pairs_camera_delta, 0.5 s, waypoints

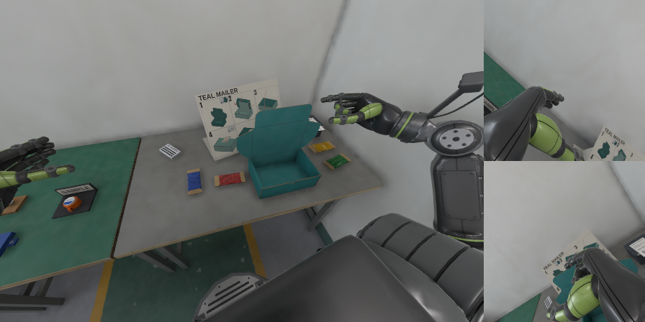R 223 -131 406, -98 2 20, 11 -76 64, 51, tips 15 2 125, 15 92 126, 6 44 75, -10 40 66, -22 39 60. L -388 -12 333, 56 -48 67, 81 48 -34, 96, tips 15 12 123, 21 -106 124, 4 -106 125, -13 -107 122, -28 -104 102. Base. Camera 575, 0 -68 -73

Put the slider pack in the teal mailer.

R: position x=-2 y=-1 z=+1 grip=+1 thumb thumb_x=+0 thumb_y=+0 thumb_z=+0 index index_x=+0 index_y=+0 index_z=+0 middle middle_x=+0 middle_y=+0 middle_z=-1 ring ring_x=+0 ring_y=+0 ring_z=+0 little little_x=+0 little_y=+0 little_z=+0 | L: position x=-2 y=+0 z=+3 | base forward=+52 left=+26 turn_left=+8.2
